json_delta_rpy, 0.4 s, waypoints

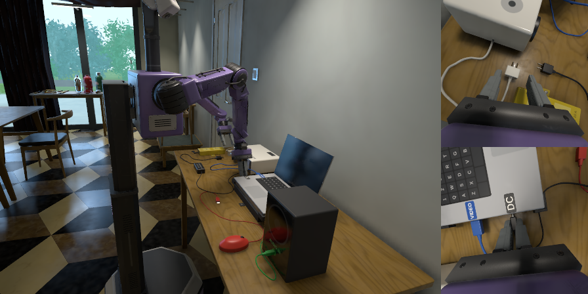R 451 -127 56, -5 -39 -92, -99 14 0, 12. L 576 294 76, 3 -61 -79, -100 -5 0, 54. Base. Camera -166 -1139 585, 41 86 -31, 91 -42 3

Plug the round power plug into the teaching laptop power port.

{"right": {"position": {"x": -2.3, "y": -14.4, "z": 0.0}, "rotation": {"roll": 0.1, "pitch": 0.5, "yaw": 0.4}, "grip": 0.00}, "left": {"position": {"x": -0.2, "y": 0.2, "z": -0.1}}}
